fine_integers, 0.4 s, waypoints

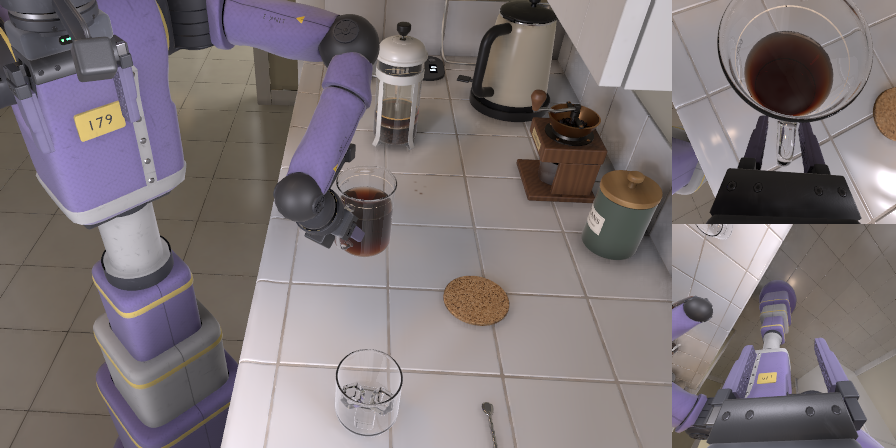R 325 -112 411, 0 0 -100, 0 -100 0, 68. L 296 233 69, -15 63 -76, 97 23 0, 35. Camera 805 -255 683, -56 51 -65, 67 74 1
32519,-11200,41056,31404,2,-35,6800,29649,23339,6929,-15755,-19824,-5733,3487

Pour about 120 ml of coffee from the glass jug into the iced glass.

32495,-11239,41073,31406,0,-26,6800,29630,23362,6993,-15783,-19835,-5742,0
